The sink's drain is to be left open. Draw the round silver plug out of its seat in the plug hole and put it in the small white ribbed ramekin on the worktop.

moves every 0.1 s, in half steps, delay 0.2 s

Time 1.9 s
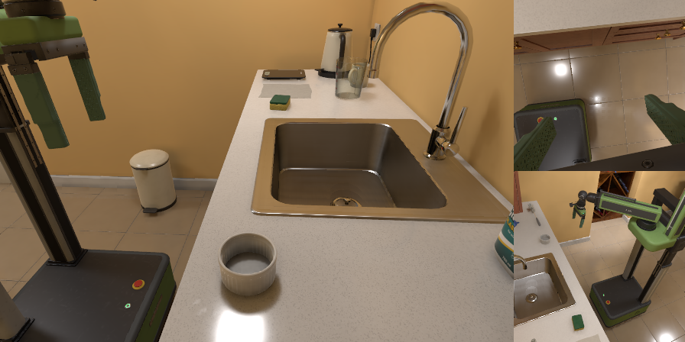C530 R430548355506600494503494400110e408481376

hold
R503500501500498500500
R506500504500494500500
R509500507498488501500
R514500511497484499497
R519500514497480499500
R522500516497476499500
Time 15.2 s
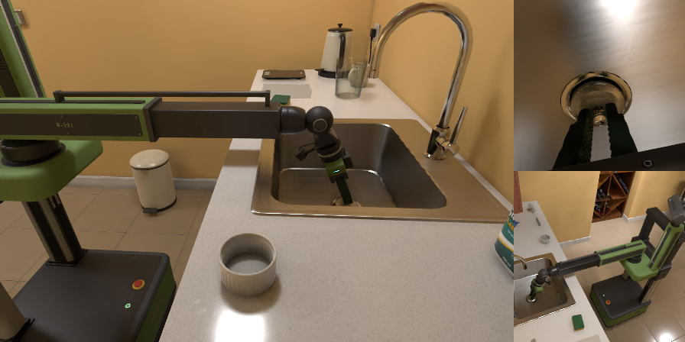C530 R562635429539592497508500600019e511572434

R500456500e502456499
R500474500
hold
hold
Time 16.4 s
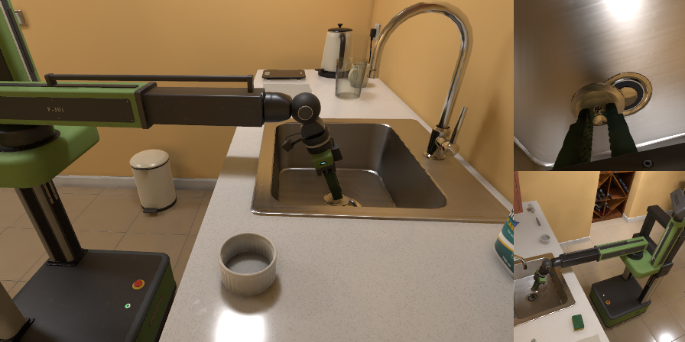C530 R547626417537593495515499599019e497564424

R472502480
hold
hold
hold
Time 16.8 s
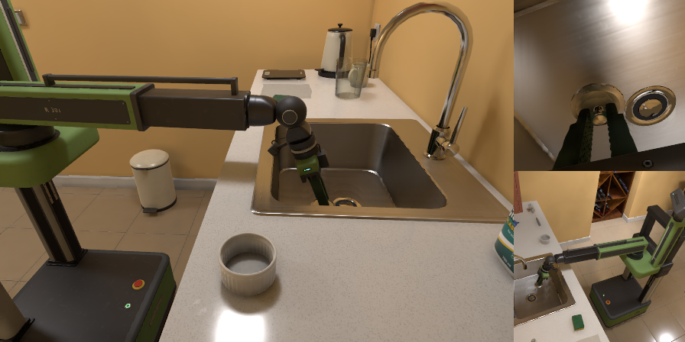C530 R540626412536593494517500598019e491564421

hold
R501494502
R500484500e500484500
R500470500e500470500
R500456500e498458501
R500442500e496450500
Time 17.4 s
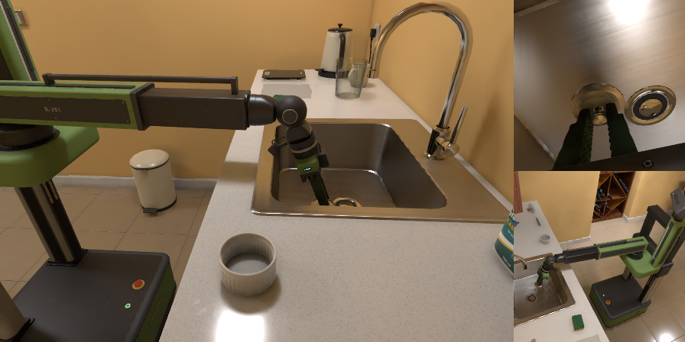C530 R540626412536593494517500598019e491563421

R500432500e490444502
R500432500e492444501
R500432500e494444501
R500434500e498444501
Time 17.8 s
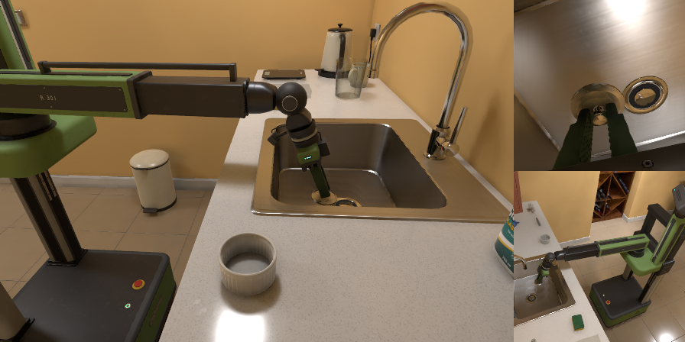C530 R540617412537593494517500598019e491555421

R500434500e496444502
R500434500e498444501
R500436500e500444500
R500434500e498444501
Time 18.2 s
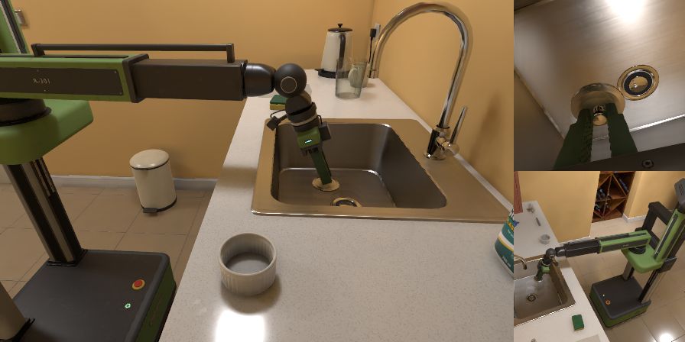C530 R540607412538592493517500598019e490545421

R500434500e498444501
R500434500e498444501
R500436500e500444500
R500434500e498444501
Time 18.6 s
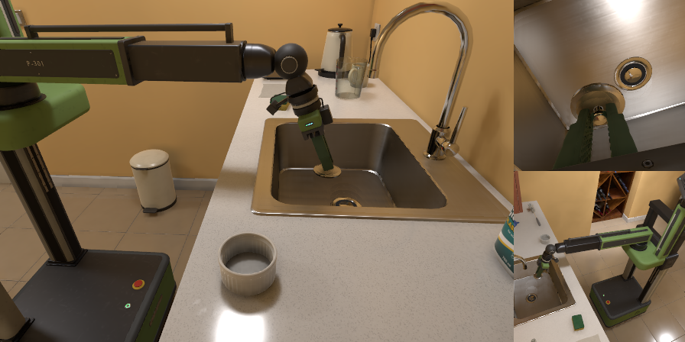C530 R540597412538592493517500598019e490535421

R500436500e500444500
R500440500e502444499
R500448500e508446499
R500462500e508458499
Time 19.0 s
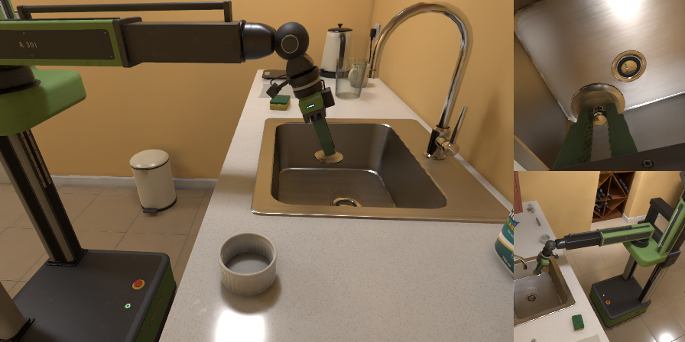C530 R540586412538592493517500598019e491522421

R500478500e504476498
hold
hold
hold
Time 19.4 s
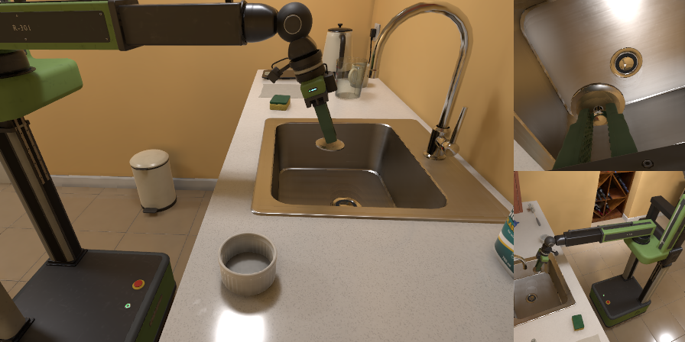C530 R540580412536593494517500598019e491517421

R495500485500502500500
R488500464500506500500
R478500435500510500500
R469500413500512500500
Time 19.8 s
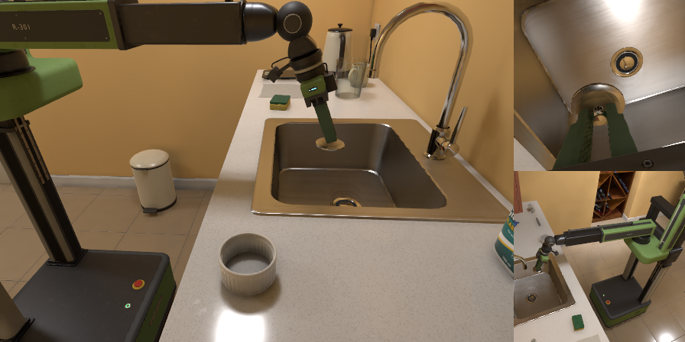C530 R540580411536593493518500598019e491517420

R461500395500516500500
R454500385500516500500
R448500381500518500500
R445498380497518499500
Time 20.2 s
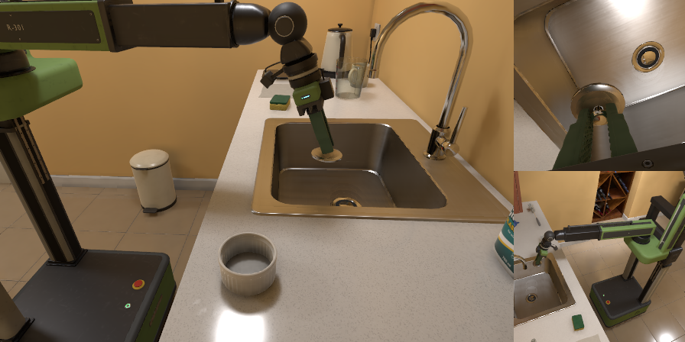C530 R534580396535593491526499597019e487517410

R443498383497518499500
R439500385498518501500
R436500388500518500500
R432500390500520500500
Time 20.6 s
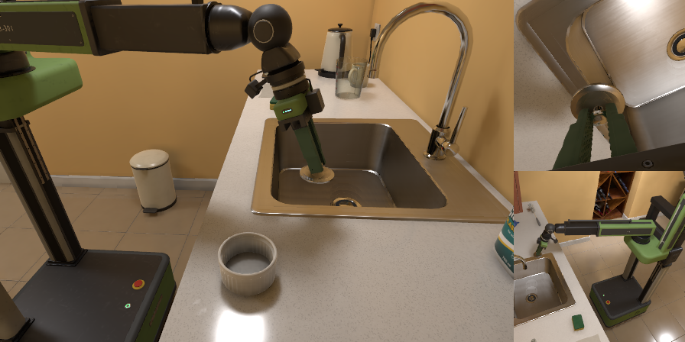C530 R525579375535593487535500594019e479517394

R429500393498520501500
R428500394498518501500
R424500396498518501500
R423500398500518500500
